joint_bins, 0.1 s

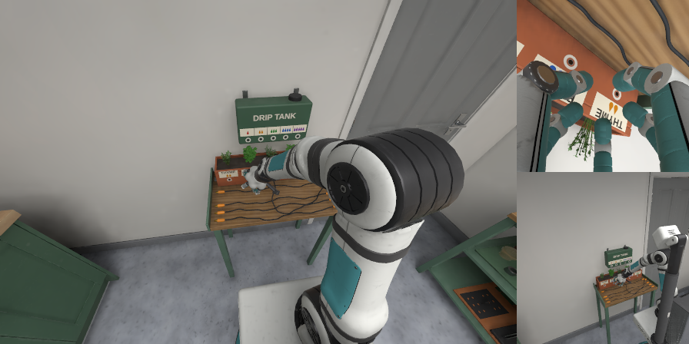R joints -11 7 128 33 10 -103, 592 127 134, 56 21 -80, 2 96 26, 40, tips 0 -28 147, 27 -9 147, 17 23 147, -16 23 147, -27 -8 147. Torso joints 580. Base. Camera 23 176 732, 72 -10 -68, -14 -99 0

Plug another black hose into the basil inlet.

123 131 123 111 134 136 65 128 128 128 128 128 128 128 128 128 128 128 128 128 128 128 128 128 128 128
